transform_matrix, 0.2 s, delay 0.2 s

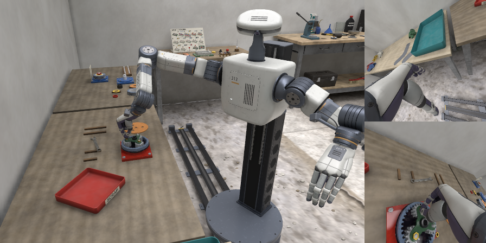R 534 -351 86, 0 0 -100, 35 -94 0, 0, tips 16 40 123, 17 51 125, 6 44 66, -10 40 59, -21 40 53. L 408 473 188, 0 0 -100, -100 0 0, 96, tips 15 12 123, 21 -106 124, 4 -106 125, -13 -107 122, -28 -104 102. Base. Camera 1121 652 705, -62 -65 -44, -72 69 -1
right matrix: 0.935 0.353 0.000 0.534 0.353 -0.935 -0.001 -0.351 0.000 0.001 -1.000 0.086; gripper: 0.000; thumb: 0.016 0.040 0.123; index: 0.017 0.051 0.125; middle: 0.006 0.044 0.066; ring: -0.010 0.040 0.059; little: -0.021 0.040 0.053
left matrix: -0.001 -1.000 0.001 0.408 -1.000 0.001 -0.002 0.473 0.002 -0.001 -1.000 0.188; gripper: 0.096; thumb: 0.015 0.012 0.123; index: 0.021 -0.106 0.124; middle: 0.004 -0.106 0.125; ring: -0.013 -0.107 0.122; little: -0.028 -0.104 0.102
base: 0.000 0.000 0.000

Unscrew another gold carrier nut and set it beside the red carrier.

right matrix: 0.268 0.963 -0.004 0.534 0.963 -0.268 0.001 -0.350 0.000 -0.004 -1.000 0.081; thumb: 0.015 0.040 0.123; index: 0.017 0.052 0.125; middle: 0.006 0.044 0.068; ring: -0.010 0.042 0.059; little: -0.021 0.041 0.054
left matrix: -0.001 -1.000 0.000 0.409 -1.000 0.001 0.000 0.473 0.000 0.000 -1.000 0.188
